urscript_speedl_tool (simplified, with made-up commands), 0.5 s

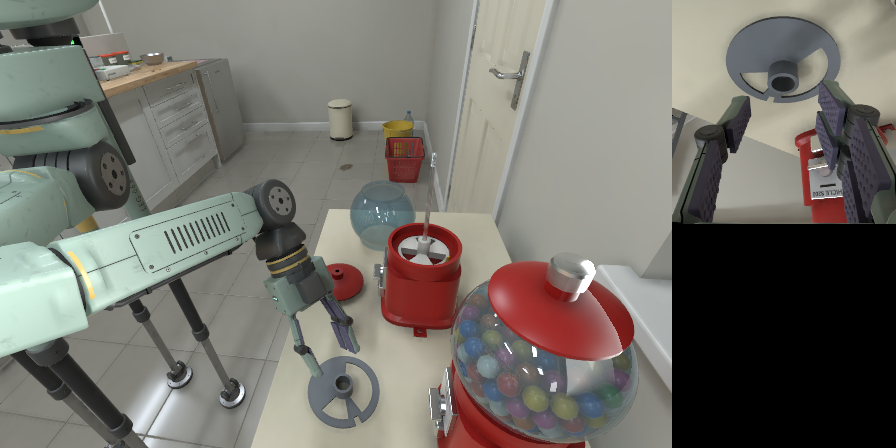R -37 448 298, 33 86 -40, 77 0 64, 54. Base. Camera 520, -4 57 82, 100 6 0

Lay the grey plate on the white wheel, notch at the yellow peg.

speedl(in_tool([0.000, 0.000, 0.079, 0.00, 0.00, 0.00]), a=5)
rq_move(211)
set_base([0.000, 0.000, 0.000])
